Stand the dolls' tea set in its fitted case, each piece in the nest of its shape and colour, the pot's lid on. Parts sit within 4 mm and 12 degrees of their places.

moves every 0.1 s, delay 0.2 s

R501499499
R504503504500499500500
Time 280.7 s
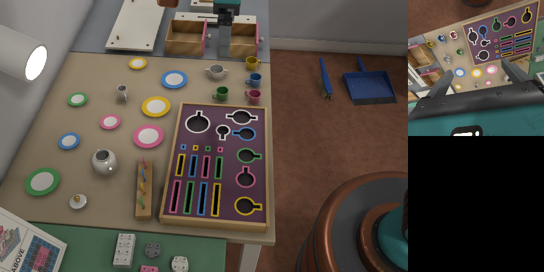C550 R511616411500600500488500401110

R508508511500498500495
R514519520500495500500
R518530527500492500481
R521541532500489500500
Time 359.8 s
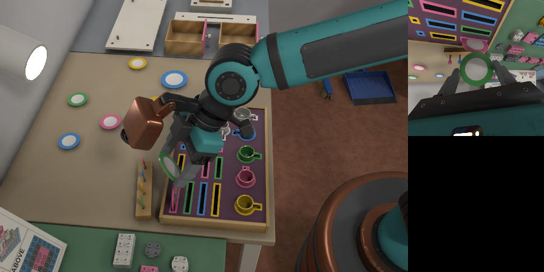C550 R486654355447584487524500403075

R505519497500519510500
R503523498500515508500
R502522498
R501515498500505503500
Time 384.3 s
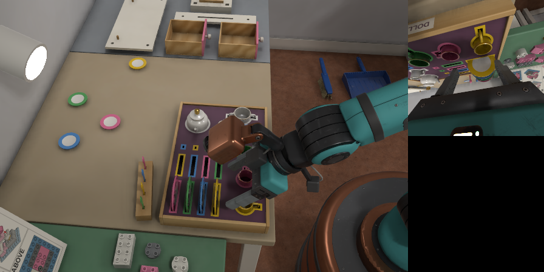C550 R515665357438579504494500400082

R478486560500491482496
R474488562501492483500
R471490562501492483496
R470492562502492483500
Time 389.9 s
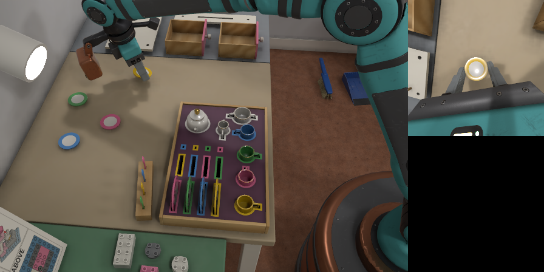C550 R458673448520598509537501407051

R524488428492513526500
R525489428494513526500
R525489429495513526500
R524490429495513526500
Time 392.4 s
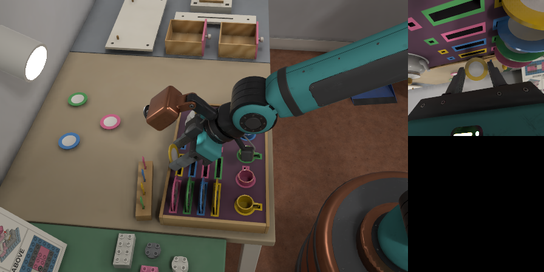C550 R484668374433574506491500400051

R504509500
R505509500
R507506500
R508502499
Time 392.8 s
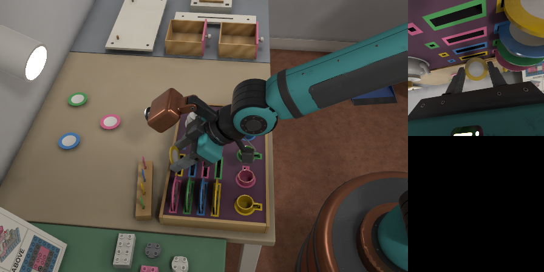C550 R484670374433574506491500400051

R509500499
R509501499499500498500
R506504499499500492500
R503506500498500483500
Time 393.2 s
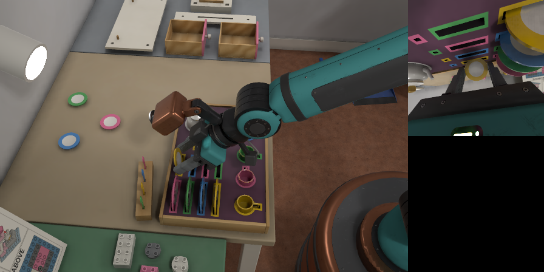C550 R486672374433574506491500400051

R501507500497500473500
R500506500497500466500
R501504500496500462500
R501503500497500463500
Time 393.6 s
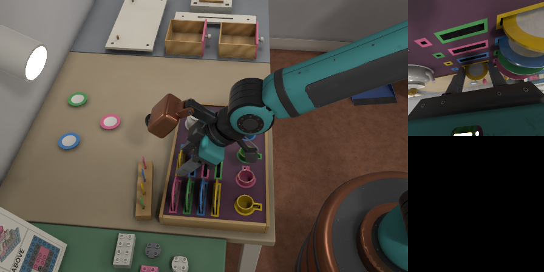C550 R487674374449586504491500400051

R501501500497500472500
hold
hold
hold
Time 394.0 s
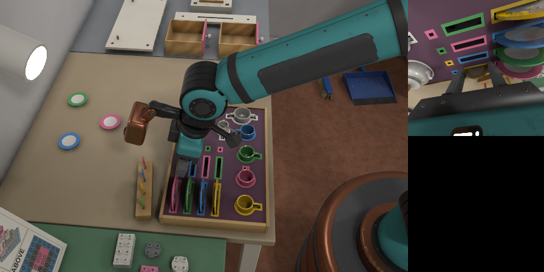C550 R487675374481598502491500400051

hold
hold
R500499500500500500510
R500499500500500500507
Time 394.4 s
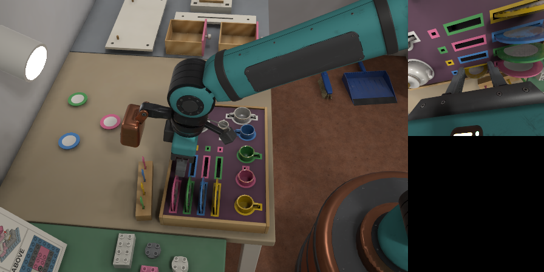C550 R487675374486599501491500400051

R501499500
hold
R502493500
R501482501
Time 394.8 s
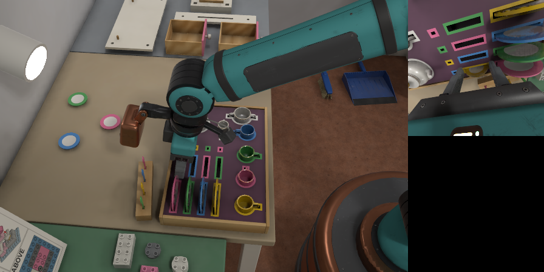C550 R487675374487599501491500400058

R497472509500507498500
R489468522499517495500
R480473534498527491500
R472483543496534488500
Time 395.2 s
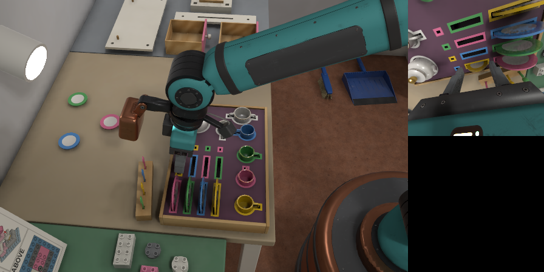C550 R487670375488599501487500401058

R466493545495538487503
R461501544494540488500
R456506539492541488500
R452510533491541489500
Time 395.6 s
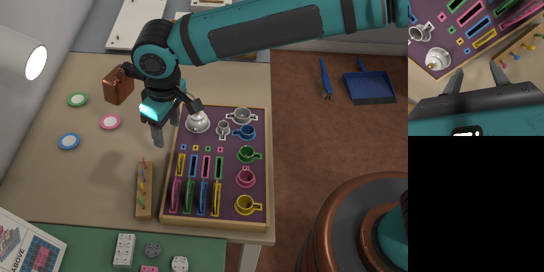C550 R478664388500600499452499412061

R447513524490540490503
R444515515489540492500
R442516506488540494500
R441517500487541495500
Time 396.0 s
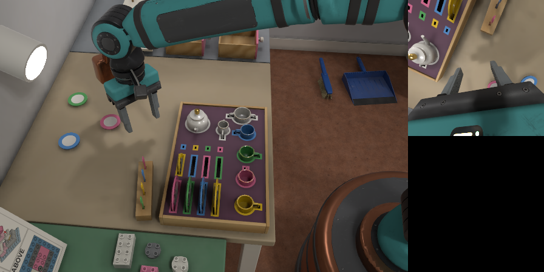C550 R459669399509598484415500448064

R440516495486541497500
R439516491486541498500
R440514490486539500500
R440512490487537501500
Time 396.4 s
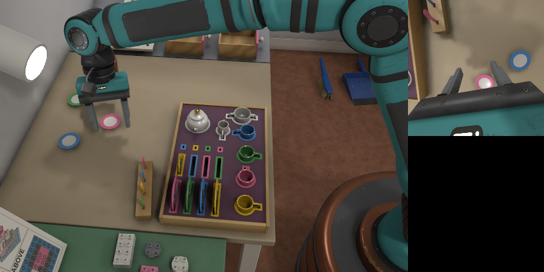C550 R440674398503594466400500492064

R445509493489531502500
R453506496492522502500
R466503499
R481500500498506502500
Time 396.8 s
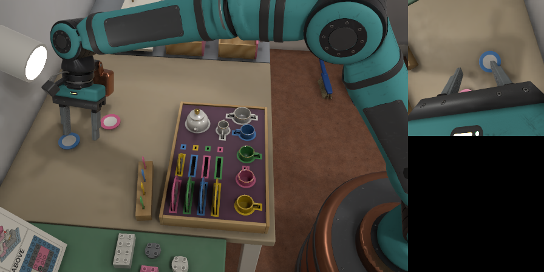C550 R423678396490590457403501525064

R492499499
hold
hold
hold
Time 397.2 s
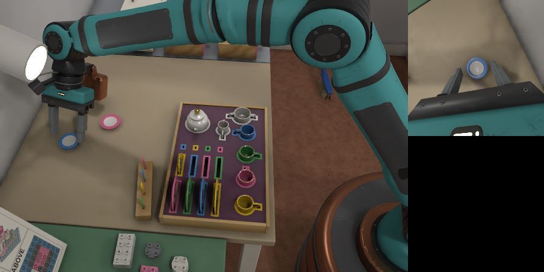C550 R416679396485588455405500533064

hold
hold
R501498499
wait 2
R500504498
R500508498
R500510498
R501507499500499500494
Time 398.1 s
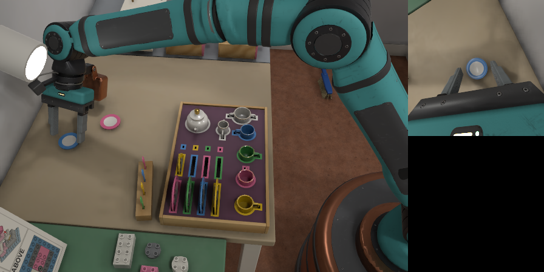C550 R416679396485588455405500533064

hold
hold
hold
R501499500501500500489
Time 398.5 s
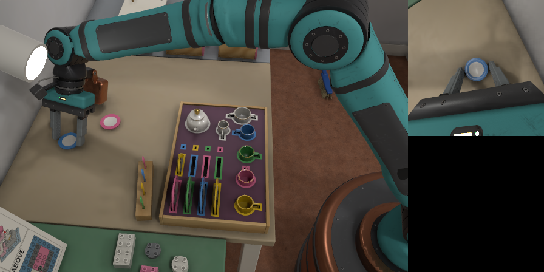C550 R416682395485588455405500532058

hold
hold
hold
R502498499500500500494
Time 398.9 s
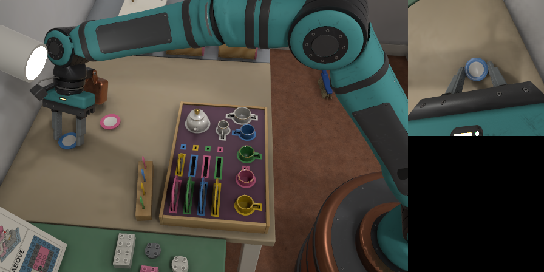C550 R416682395485588456405500532051

R509494498
R519489496
R535485493
R550483490
R561483487
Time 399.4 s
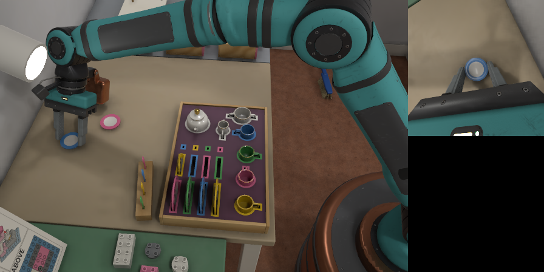C550 R420681395485588456405500532051

R565482486501498499500
R564481485506490498500
R561481486513481497500
R556482486519473496500
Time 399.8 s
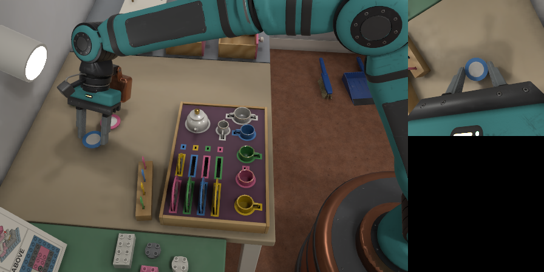C550 R436676392485588456405500532051

R551482487522468497500
R547482488524465499500
R546482489525464501500
R544481489525463504500
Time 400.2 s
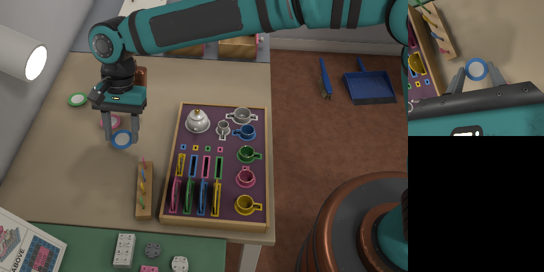C550 R456670387498596472400499503051

R543481488524464506500
R542481487523464508500
R541480487522464511500
R540480487521464513500
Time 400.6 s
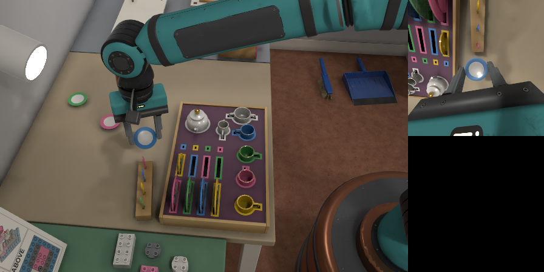C550 R469665384500600496406499467051

R538480487519464516500
R535481486517464518500
R531484486516464519500
R524491486513464521500
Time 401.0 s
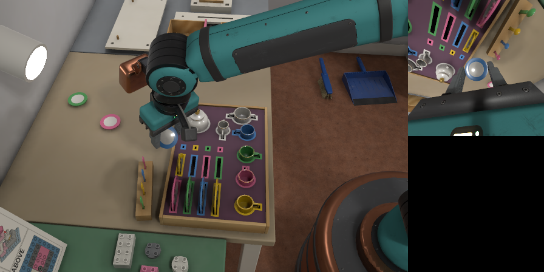C550 R481659380484597517427500432051

R517500487511465522500
R510511489508467521500
R505521492506470520500
R503527496504476516500
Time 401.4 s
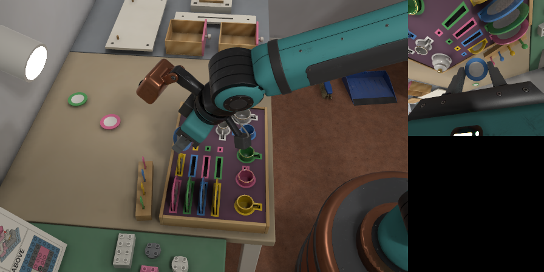C550 R490656375452586518464500407051

R502529499502484512500
R501523501
R501514501
R501506500500499501500
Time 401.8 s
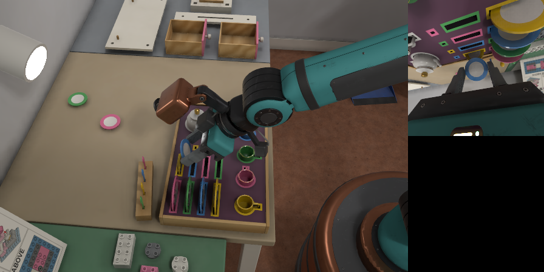C550 R491665373435576507489500401051

R501501500
hold
hold
R502504500
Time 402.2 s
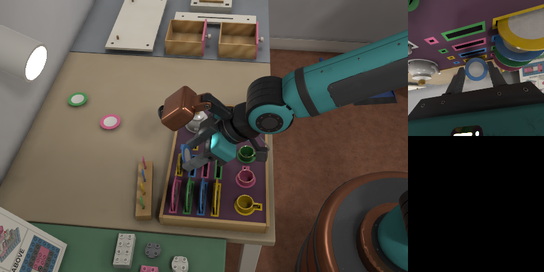C550 R491668373434574506491500400051

R503508500
R504510499
R505509499
R506506499
